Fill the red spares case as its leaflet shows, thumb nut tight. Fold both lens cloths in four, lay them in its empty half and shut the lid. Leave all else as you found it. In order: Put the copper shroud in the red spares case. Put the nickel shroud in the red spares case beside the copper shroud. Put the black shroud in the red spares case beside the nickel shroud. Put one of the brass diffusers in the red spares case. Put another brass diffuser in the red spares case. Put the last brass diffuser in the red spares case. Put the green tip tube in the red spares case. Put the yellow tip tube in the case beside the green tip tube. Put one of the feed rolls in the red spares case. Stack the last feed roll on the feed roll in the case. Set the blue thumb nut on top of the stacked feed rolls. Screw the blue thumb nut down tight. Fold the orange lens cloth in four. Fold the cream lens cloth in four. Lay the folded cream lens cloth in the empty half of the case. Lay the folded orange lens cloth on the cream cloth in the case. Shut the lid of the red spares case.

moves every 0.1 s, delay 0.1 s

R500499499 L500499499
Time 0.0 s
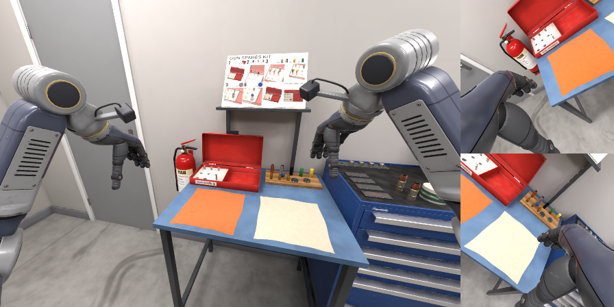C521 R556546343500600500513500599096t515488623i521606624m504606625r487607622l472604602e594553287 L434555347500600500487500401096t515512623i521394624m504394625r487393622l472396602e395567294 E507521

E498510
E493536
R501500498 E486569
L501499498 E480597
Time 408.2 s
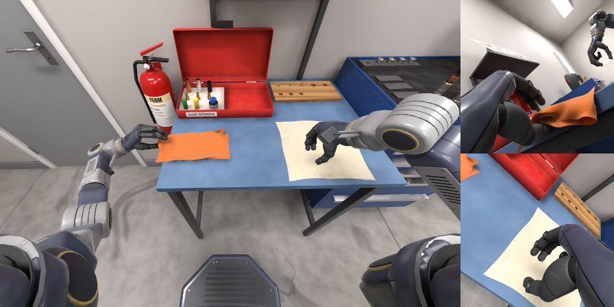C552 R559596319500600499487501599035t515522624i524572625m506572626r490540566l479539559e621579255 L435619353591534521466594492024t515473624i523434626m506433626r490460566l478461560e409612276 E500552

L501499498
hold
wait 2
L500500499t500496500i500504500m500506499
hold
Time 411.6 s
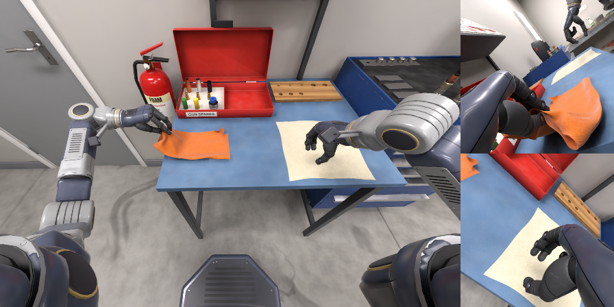C552 R559596319500600499487501599035t515522624i524572625m506572626r490540566l479539559e621579255 L444605353565575511426566488000t515461625i525453625m506451626r490459557l478459551e401606276 E500552

L512486500498502513500
L514489500498502513500
L516491500499502513500e496482512
L517491500499501513500
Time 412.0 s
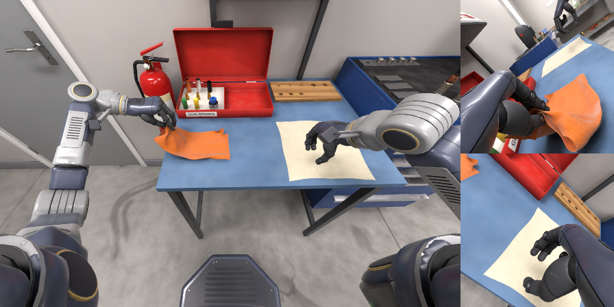C552 R559596319500600499487501599035t515522624i524572625m506572626r490540566l479539559e621579255 L449601353549587506414550488000t515461625i525453625m506451626r490457556l478458551e399600281 E500552

L517491500499501514500
L517492500499502514500
L517492500498502513500
L517492500498501513500
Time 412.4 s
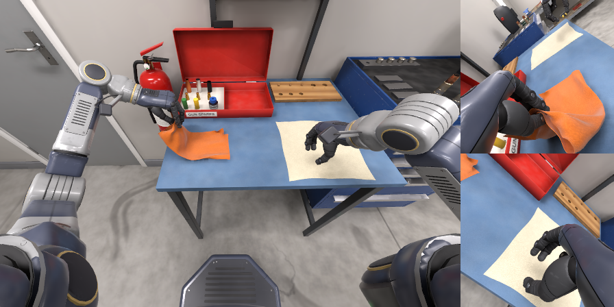C552 R559596319500600499487501599035t515522624i524572625m506572626r490540566l479539559e621579255 L456597354528596503405528490000t515461625i525453625m506451626r490457556l478458551e399589288 E500552

L516493499499501513500
L510495499500501508500
hold
hold
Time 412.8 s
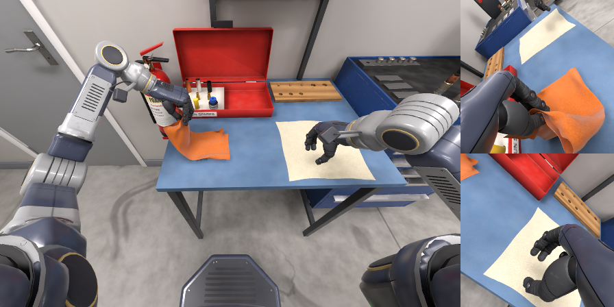C552 R559596319500600499487501599035t515522624i524572625m506572626r490540566l479539559e621579255 L461595354513599501401514491000t515461625i525453625m506451626r490457556l478458551e400584292 E500552

hold
hold
hold
hold
hold
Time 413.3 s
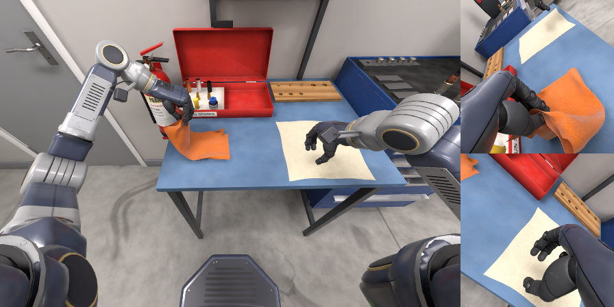C552 R559596319500600499487501599035t515522624i524572625m506572626r490540566l479539559e621579255 L461595354514599501401514491000t515461625i525453625m506451626r490457556l478458551e401584293 E500552

L507502499499500504500
L514504500499501509500
L516504500499501511500e508485512
L516504500500501511500
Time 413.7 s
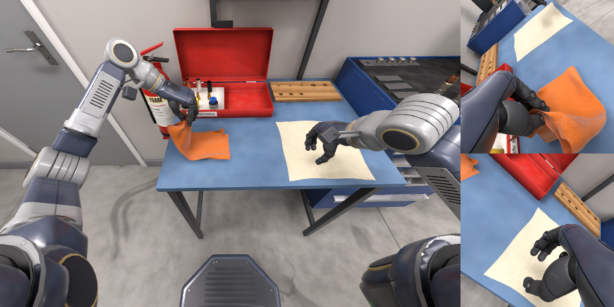C552 R559596319500600499487501599035t515522624i524572625m506572626r490540566l479539559e621579255 L465596354505600500400505492000t515461625i525453625m506451626r490457556l478458551e403582295 E500552

L516504500500500510500
L516505499499500510500
L515505499499500510500
L515505500500501510500
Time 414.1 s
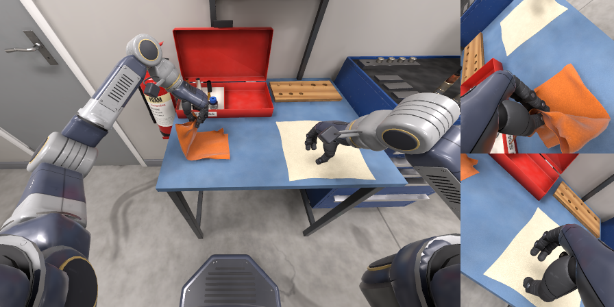C552 R559595319500600499487501599035t515522624i524572625m506572626r490540566l479539559e621579255 L471599354489599499401489492000t515461625i525453625m506451626r490457556l478458551e407576300 E500552

L514506500500501509500
L512507499500501507500
L511508499500500507500
L510508500500500507500
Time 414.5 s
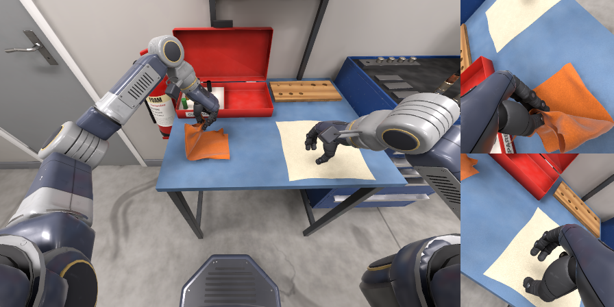C552 R559596319500600499487501599035t515522624i524572625m506572626r490540566l479539559e621579255 L476602354477597498403477494000t515461625i525453625m506451626r490457556l478458551e413573304 E500552

L511508499500501506500
L511508499500501506500
L511508500500500507500
L511508500500500507500
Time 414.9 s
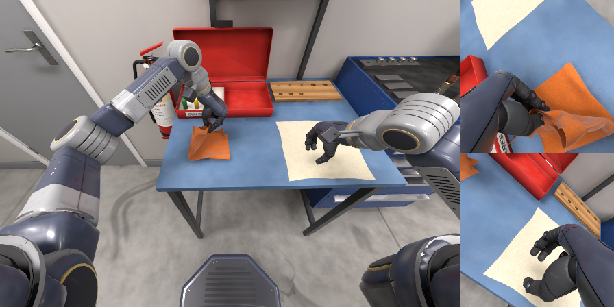C552 R559596319500600499487501599035t515522624i524572625m506572626r490540566l479539559e621579255 L481605355467594498406467494000t515461625i525453625m506451626r490457556l478458551e419571307 E500552

L510508499500501506500e513493505
L508508499500501505500e513495505
L506507499500500504500e512499504
L506507499500500504500e512498504
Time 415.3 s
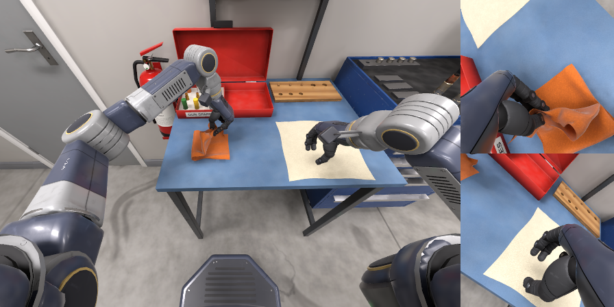C552 R559596319500600499487501599035t515522624i524572625m506572626r490540566l479539559e621579255 L485609355458591498409458495000t515461625i525453625m506451626r490457556l478458551e426569310 E500552

L507507499500500504500e513498504
L507507499500500504500
hold
L500501499500500501500
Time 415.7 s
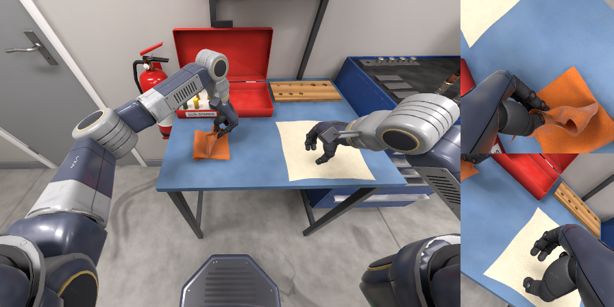C552 R558596319500600499487501599035t515522624i524572625m506572626r490540566l479539559e621579255 L488612355453588498412453495000t515461625i525453625m506451626r490457556l478458551e430569311 E500552

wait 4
L499499499
hold
hold
L499501499500500497500
L499503500500500494500
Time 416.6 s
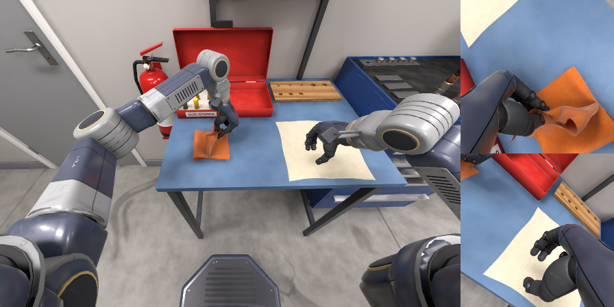C552 R559596319500600499487501599035t515522624i524572625m506572626r490540566l479539559e621579255 L488612355453588497412453495000t515461625i525453625m506451626r490457556l478458551e430569311 E500552

L499504500500500493500
L500504499501500493500i494512494m498515490
L499502498501500493500t502483492i497503498m500505494r500501502l500501501
L498500499500500492500t500506499i500488501m501485500r500501504l501501503
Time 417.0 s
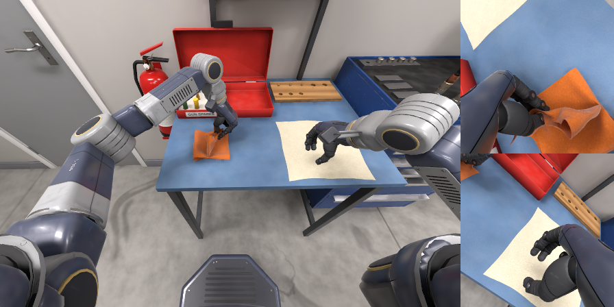C552 R559596319500600499487501599035t515522624i524572625m506572626r490540566l479539559e621579255 L488614355461592498408461495000t515461625i525452625m506451626r490457556l478458551e427572309 E500552

L498499499500500491500t500522500i499473500m500476499r500503507l501502507
L498500499501500492500t499527501i499477500m499478500r500502507l500501504
L498500499501500492500t500519501m499483500r500501505
L498499499500500492500t500507500i499493500m499493500r500500502l500500502
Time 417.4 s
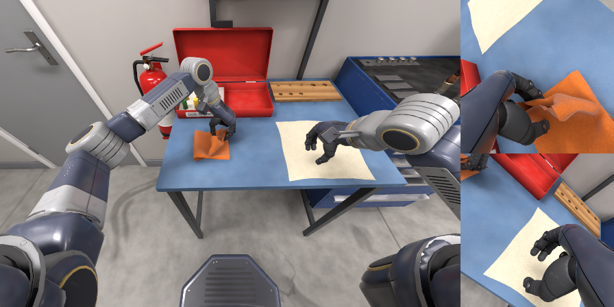C552 R559596319500600499487501599035t515522624i524572625m506572626r490540566l479539559e621579255 L488615355474597499404474495038t515481624i524427626m507428625r490460564l478460556e421578306 E500552

L498500498500500492500m500497500r500500502
L498500499501500492500i500498500
L498500499501500491500l500500501
L498500499500500491500
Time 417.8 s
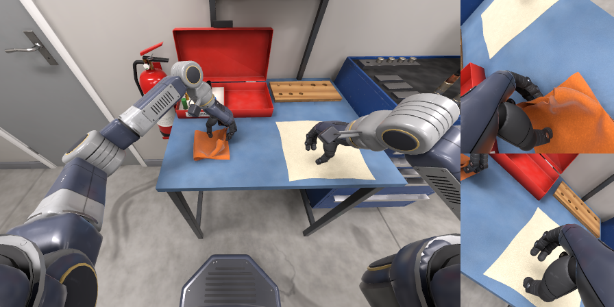C552 R559596319500600499487501599035t515522624i524572625m506572626r490540566l479539559e621579255 L488615355484599499401484495046t515484624i524423626m506423625r490460566l478460558e419581304 E500552

L499501499500500491500l501500501e492509493
L499500499501500491500
L498500499500500491500l501501501
L498500499500500490500
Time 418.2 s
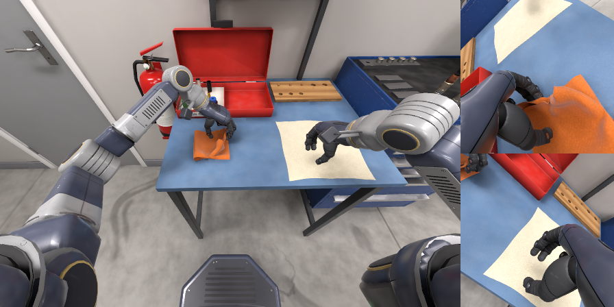C552 R559596319500600499487501599035t515522624i524572625m506572626r490540566l479539559e621579255 L488615355500600500400500495046t515484624i524423626m506423625r490460566l479460559e415587300 E500552

L498501499501500490500
L499501499501500492500
L503500499500500495500
L506500499
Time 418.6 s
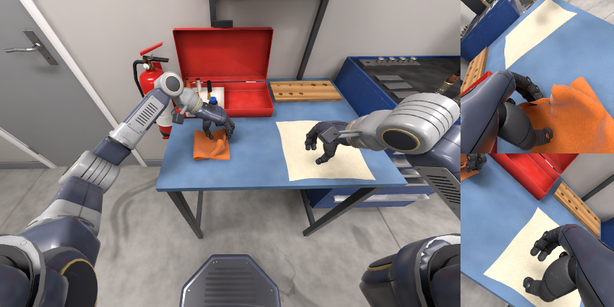C552 R559596319500600499487501599035t515522624i524572625m506572626r490540566l479539559e621579255 L488615355512599501401512495046t515484624i524423626m506423625r490460566l479461560e413591298 E500552

L508500499
L508500499
L507499500
L507499500
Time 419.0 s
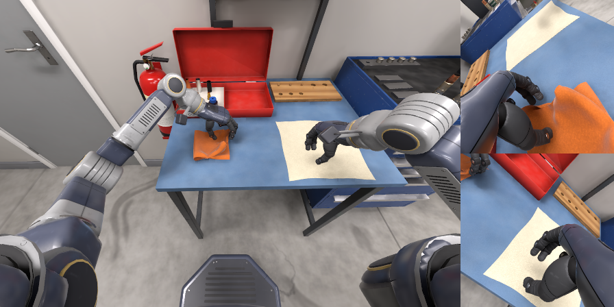C552 R559596319500600499487501599035t515522624i524572625m506572626r490540566l479539559e621579255 L492616355513599500401513495046t515484624i524423626m506423625r490460566l479461560e415591298 E500552

L507500499
L507500499
L508500499
L507499500
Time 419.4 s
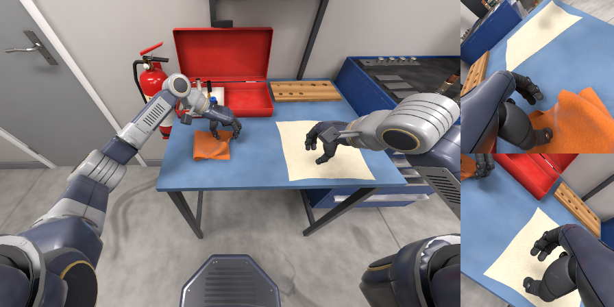C552 R559596319500600499487501599035t515522624i524572625m506572626r490540566l479539559e621579255 L495616355513599500401513495046t515484624i524423626m506423625r490460566l479461560e417591299 E500552

L504499499
hold
hold
hold
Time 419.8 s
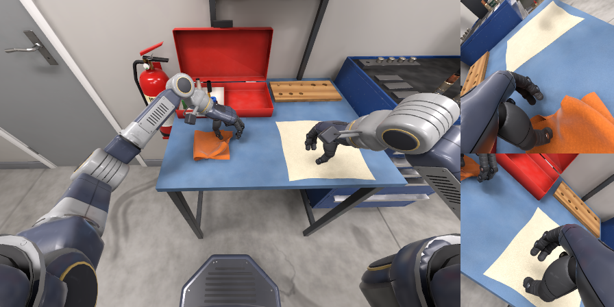C552 R559596319500600499487501599035t515522624i524572625m506572626r490540566l479539559e621579255 L497616356513599500401513495046t515484624i524423626m506423625r490460566l479461560e418591300 E500552

L500500496
L500500493
L500500492
L500500491
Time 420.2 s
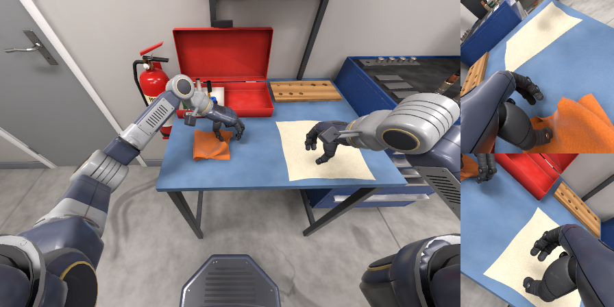C552 R559596319500600499487501599035t515522624i524572625m506572626r490540566l479539559e621579255 L497616354513599500401513495046t515484624i524423626m506423625r490460566l479461560e418592299 E500552

L500501491e495501497
L500500492
L501500492
L501500490
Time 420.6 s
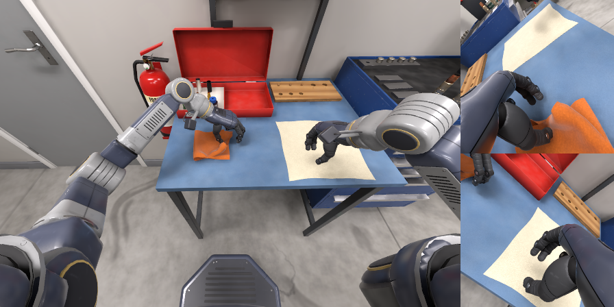C552 R559596319500600499487501599035t515522624i524572625m506572626r490540566l479539559e621579255 L498616351513599501401513495046t515484624i524423626m506423625r490460566l479461560e416593298 E500552

L501500490
L501500491
L502500491
L502500491
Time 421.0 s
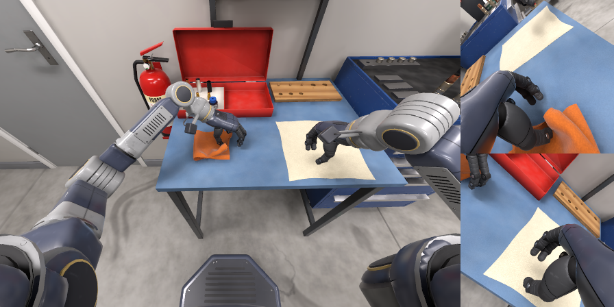C552 R559596319500600499487501599035t515522624i524572625m506572626r490540566l479539559e621579255 L499616347513599500401513495046t515484624i524423626m506423625r490460566l479461560e415594297 E500552

L501499491
L501499491
L502500490
L502500491
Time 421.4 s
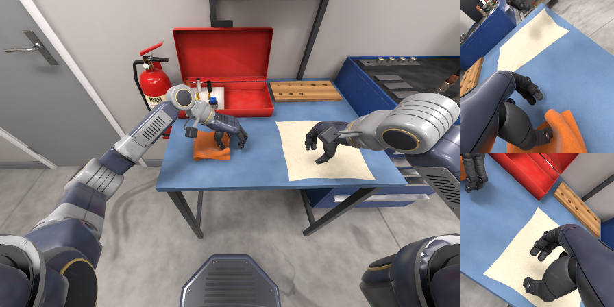C552 R559596319500600499487501599035t515522624i524572625m506572626r490540566l479539559e621579255 L500616343513599500401513495046t515484624i524423626m506423625r490460566l479461560e414596295 E500552

L501500491
L501500491
L501499491
L501499491
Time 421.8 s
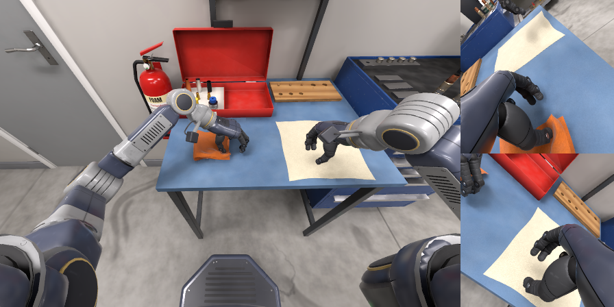C552 R559596319500600499487501599035t515522624i524572625m506572626r490540566l479539559e621579255 L500616339513599500401513495046t515484624i524423626m506423625r490460566l479461560e413597294 E500552

L501500494
hold
hold
hold
L499494498
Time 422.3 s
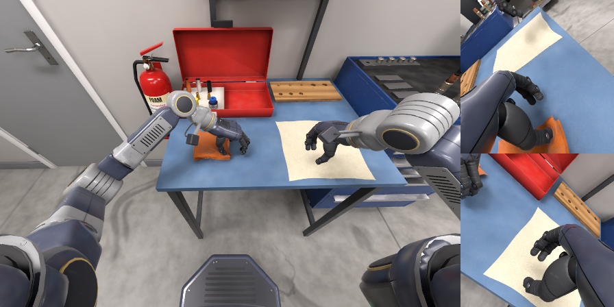C552 R559596319500600499487501599035t515522624i524572625m506572626r490540566l479539559e621579255 L501617338513599500401513495046t515484624i524423626m506423625r490460566l479461560e413598294 E500552

L500490496e497493503
L500488495
L499488496
L499488497
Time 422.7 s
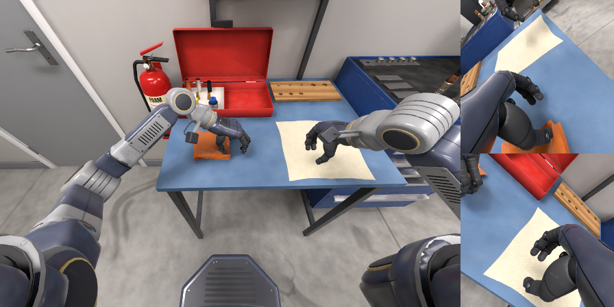C552 R559596319500600499487501599035t515522624i524572625m506572626r490540566l479539559e621579255 L501613337513599500401513495046t515484624i524423626m506423625r490460566l479461560e412596295 E500552

L499488495
L494485491500498502500
L487483487500497505500
L484482485500497506500
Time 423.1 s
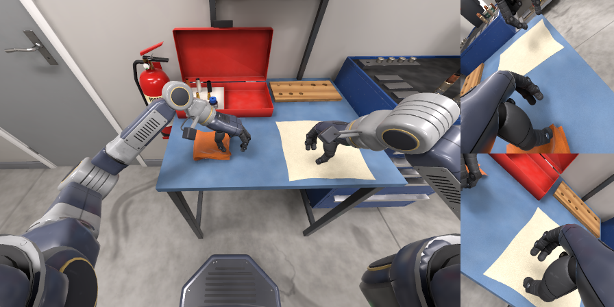C552 R559596319500600499487501599035t515522624i524572625m506572626r490540566l479539559e621579255 L500608335512599500401512494046t515484624i524423626m506423625r490460566l479461560e411593295 E500552

L485482485499497506500
L485482485499497506500
L486483486499497506500
L491489491
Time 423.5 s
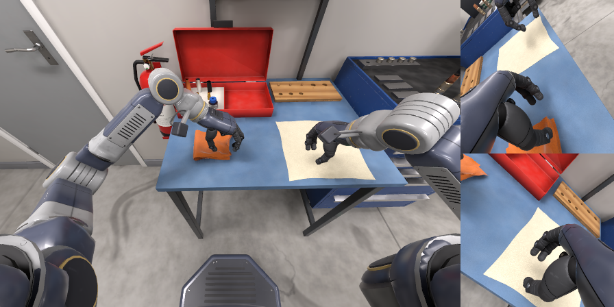C552 R559596319500600499487501599035t515522624i524572625m506572626r490540566l479539559e621579255 L492599328502600500401502489046t515484624i524423626m506423625r490460566l479461560e406586296 E500552

hold
L499500499500500501500
hold
R498499499500499500500t500498500i500501500m500502499 L500500501t500496500i500504500m500504500
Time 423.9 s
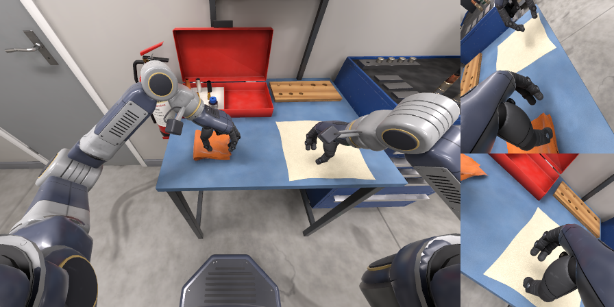C552 R559596320500600499487501599035t515522624i524572625m506572626r490540566l479539559e621579255 L491598327500600500401500487046t515484624i524423626m506423625r490460566l479461560e406586296 E500552

R493499497500494500500 L503499507500499500500t500493499m500503499r500500499l500500499
R487500496501488500500m500501500 L505498513500498500500t500497500m500503500r500499500l500499500e505493506
R483500495501485500500 L507498517500497500500t500493499i500504499m500504499r500500499l500500499e506492507
R483500495500484500500 L507498517501497499500t500501501i500500499m500501501r500499500l500500501e508494507
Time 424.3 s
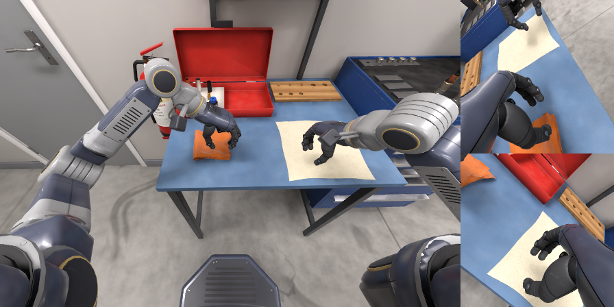C552 R556596319500600499478501598038t515520624i524573625m506573625r490540566l479539559e621580256 L492598330499600499401499486038t515479624i524427626m506426625r490460566l479461559e407584298 E500552

R483500495500484500500 L507498517501497499500t500501500i500499500r499500500
R484500495500485500500 L507498517500497500500m500499500r500500501
R484500495500485500500 L507498517500497500500
R483500496500485501500 L507498517501497500500
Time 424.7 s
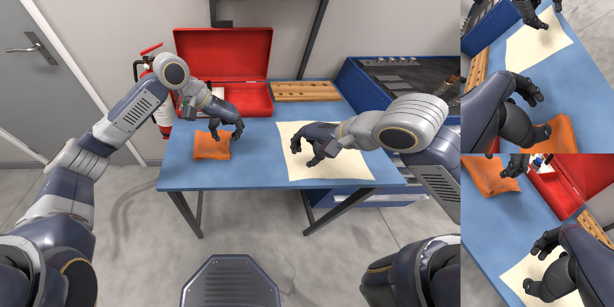C552 R549596317501600499456501590038t515520624i524573625m506573625r490540566l479539559e620581258 L495597338499600499402499481037t515479624i524427625m506427626r490460566l479461560e411582301 E500552

R483499496501485501500 L506499517501497500500l500500499
R483499495501485500500 L506499517500497500500
R484500495500485500500 L507498516500497500500
R483500495500485500500e497499511 L507498516501497500500
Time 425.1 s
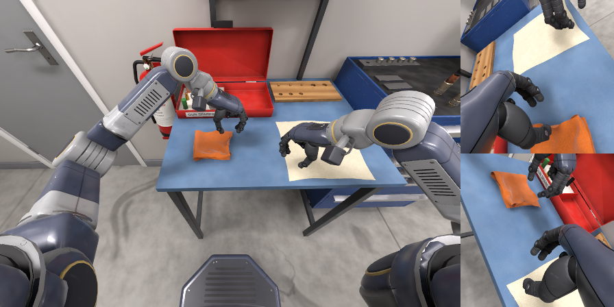C552 R542596316500600500437500577038t515520624i524573625m506573625r490540566l479539559e618583262 L498597346499600499403499477037t515479624i524426625m506427625r490460567l479461560e416579304 E500552

R480500495500485500500 L507499516
R476500494500484500500 L507499515
R474500494500484500500 L508499514500499500500e510492505
R474499495500484500500 L508499514500498499500
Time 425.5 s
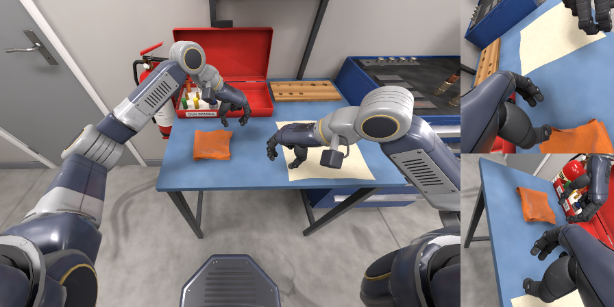C552 R532596313500600500419500558038t515520624i524573625m506573625r490540566l479539559e614582271 L502596354499600500403499474037t515479624i524426625m506427625r490460567l479461559e422576307 E500552

R474499495500484500500 L507500514
R474499495500484501500 L507500514501499500500
R474499494500484501500 L508499514
R476499494500486500500e486495521 L508499513501499500500
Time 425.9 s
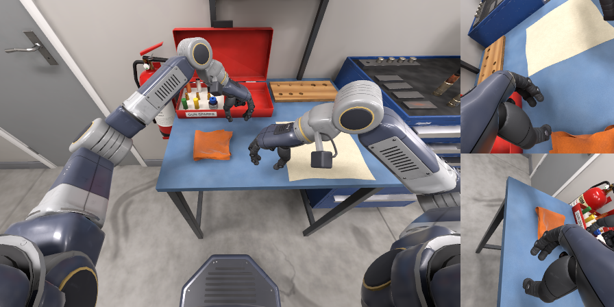C552 R522596312500600500408500539038t515520624i524573625m506573625r490540566l479539559e610582279 L505596360500600500404500472037t515479624i524426625m506427625r490460567l479461559e426574309 E500552

R485500496501491500500 L504499507500499500500
hold
L500499499
hold
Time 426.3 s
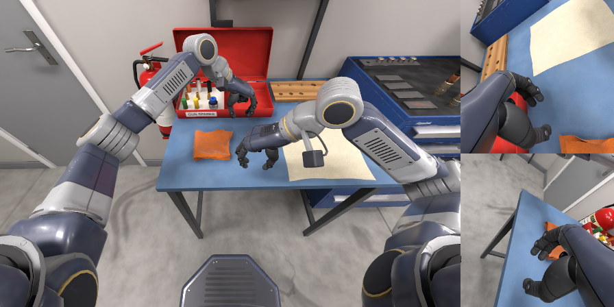C552 R515596310500600501403500526038t515520624i524573625m506573625r490540566l479539559e606580284 L508596364499600500404499471037t515479624i524426625m506427625r490460567l479461559e430572310 E500552

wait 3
R499499499
hold
hold
R499500499
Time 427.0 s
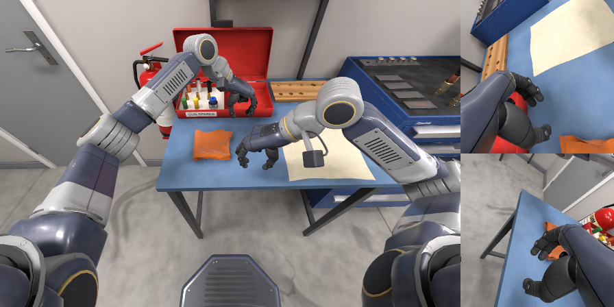C552 R515596310500600501403500526038t515520624i524573625m506573625r490540566l479539559e606581284 L508596364499600500404499471037t515479624i524426625m506427625r490460567l479461559e430572310 E500552

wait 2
B500498500
B501491500
B501482500
B502472500
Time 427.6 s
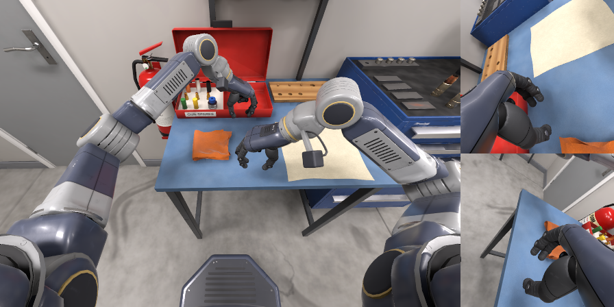C552 R516596310500600501403500526038t515520624i524573625m506573625r490540566l479539559e607581284 L508596364500600500404500471037t515479624i524426625m506427625r490460567l479461559e431572310 E500552

B502464500
B503456500
B504449500
B504443500
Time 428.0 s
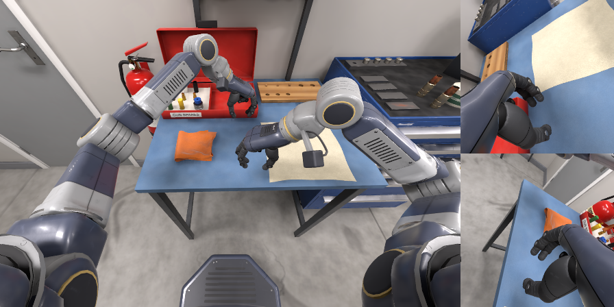C552 R515596310500600501403500526038t515520624i524573625m506573625r490540566l479539559e604581284 L508596364500600500404500471037t515479624i524426625m506427625r490460567l479461559e427572310 E500552

B504439500
B504436500
B505434500
B505433500
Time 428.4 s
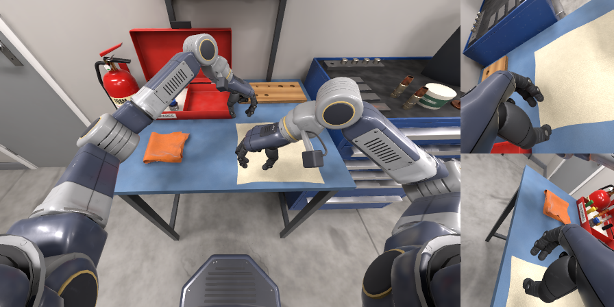C552 R515596310500600501403500526038t515520624i524573625m506573625r490540566l479539559e606581284 L508596364499600500404499471037t515479624i524426625m506427625r490460567l479461559e430572310 E500552

B504434500
B504437500
B504441500
R498499499 B504447500
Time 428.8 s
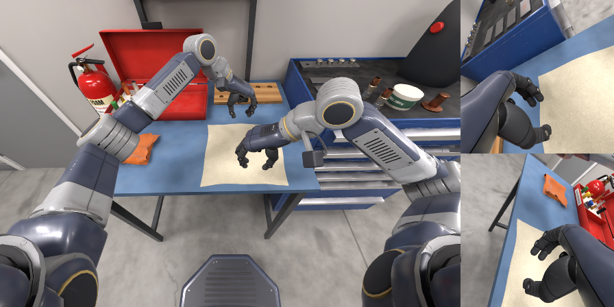C552 R515596310500600501403499526038t515520624i524573625m506573625r490540566l479539559e602581284 L508596364499600500404499471037t515479624i524426625m506427625r490460567l479461559e426572310 E500552

B503453500
B503460500
B502468500
L498499498 B501477500
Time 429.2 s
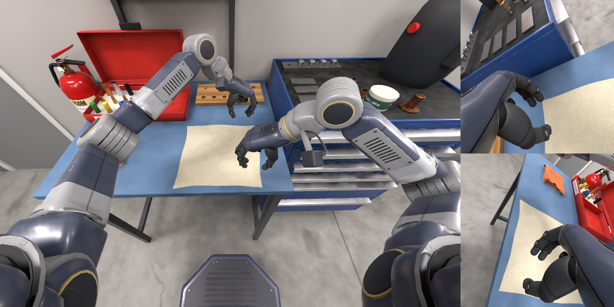C552 R515596310500600501403499526038t515520624i524573625m506573625r490540566l479539559e605581284 L507596364499600500404499471037t515479624i524426625m506427625r490460567l479461559e429572310 E500552

B501486500
hold
hold
hold
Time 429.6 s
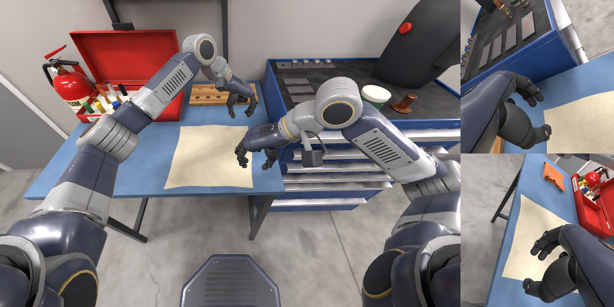C552 R515596310500600501403500526038t515520624i524573625m506573625r490540566l479539559e605580285 L507596364499600500404499471037t515479624i524426625m506427625r490460567l479461559e429572310 E500552

hold
hold
hold
hold
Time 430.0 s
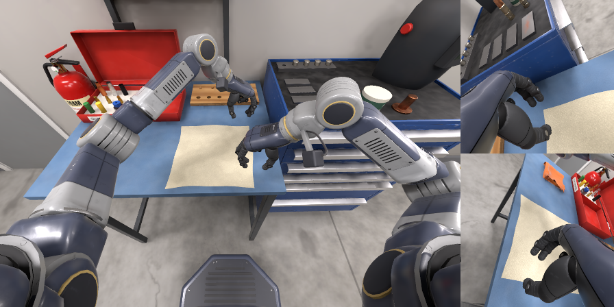C552 R515596310500600501403500526038t515520624i524573625m506573625r490540566l479539559e606581284 L508596364499600500404499471037t515479624i524426625m506427625r490460567l479461559e429572310 E500552

hold
R496506500500499500500 L500506502500501500500
R494513501500498500500 L501513505500502500500
R493516502500498500500 L501516507500502500500
